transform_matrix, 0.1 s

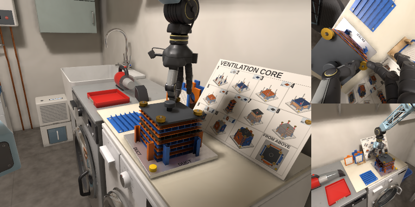R 657 -130 172, 0 1 -100, 95 33 0, 16, tips 0 -20 174, 30 96 176, 0 19 177, -30 95 176. Base. Camera 92 -519 402, 71 60 -36, 65 -76 3
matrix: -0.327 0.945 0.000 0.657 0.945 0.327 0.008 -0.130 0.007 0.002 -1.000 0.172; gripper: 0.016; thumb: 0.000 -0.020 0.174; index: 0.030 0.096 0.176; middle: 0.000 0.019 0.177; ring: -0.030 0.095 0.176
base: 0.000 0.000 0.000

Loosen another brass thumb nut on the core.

matrix: -0.663 0.748 0.007 0.660 0.748 0.663 0.005 -0.137 -0.001 0.008 -1.000 0.171; gripper: 0.001; thumb: 0.000 0.013 0.156; index: 0.030 0.095 0.176; middle: 0.000 -0.030 0.144
